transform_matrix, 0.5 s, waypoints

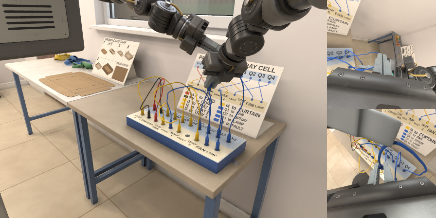R 506 -230 998, 30 58 -76, 81 -57 -11, 13. L 541 -231 1091, 43 -78 -46, -35 -61 71, 1. Base. Camera -83 -600 1208, 66 64 -40, 70 -71 1
right matrix: 0.494 0.814 0.305 0.506 0.585 -0.571 0.576 -0.230 0.643 -0.107 -0.758 0.998; gripper: 0.013
left matrix: 0.829 -0.352 0.434 0.541 0.147 -0.612 -0.777 -0.231 0.539 0.708 -0.456 1.091; gripper: 0.001
base: 0.000 0.000 0.000

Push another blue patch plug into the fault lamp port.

right gripper: 0.000
left gripper: 0.027
